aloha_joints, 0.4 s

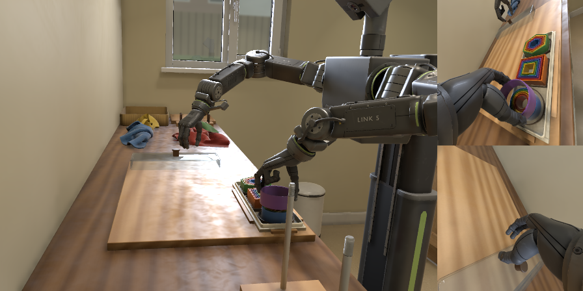R joints 107 54 -121 104 88 -34 13, 547 -196 110, -1 0 -100, 79 62 -1, 36, tips 12 15 104, 20 64 105, 5 64 105, -9 34 56, -18 33 50. L joints 108 84 -125 138 70 -41 14, 378 222 92, 0 0 -100, -71 71 0, 73, tips 12 3 104, 20 -83 105, 5 -83 105, -9 -36 47, -18 -35 43. Torso joints 729. Base. Camera 653 1009 388, -16 -96 -22, -99 15 4
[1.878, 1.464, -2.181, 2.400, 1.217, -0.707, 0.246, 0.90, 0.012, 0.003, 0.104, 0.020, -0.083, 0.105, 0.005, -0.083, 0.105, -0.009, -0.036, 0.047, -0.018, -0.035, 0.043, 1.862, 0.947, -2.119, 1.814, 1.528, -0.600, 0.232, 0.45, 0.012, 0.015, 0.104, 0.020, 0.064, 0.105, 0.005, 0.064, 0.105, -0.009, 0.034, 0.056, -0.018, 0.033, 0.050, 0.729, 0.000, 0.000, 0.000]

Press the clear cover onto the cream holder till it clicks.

[1.880, 1.466, -2.179, 2.401, 1.220, -0.710, 0.245, 0.72, 0.013, -0.012, 0.105, 0.020, -0.075, 0.106, 0.005, -0.075, 0.105, -0.009, -0.035, 0.047, -0.018, -0.035, 0.043, 1.801, 0.961, -2.085, 1.596, 1.655, -0.597, 0.073, 0.45, 0.012, 0.014, 0.104, 0.020, 0.063, 0.105, 0.005, 0.064, 0.106, -0.009, 0.034, 0.055, -0.017, 0.033, 0.050, 0.729, 0.000, 0.000, 0.000]
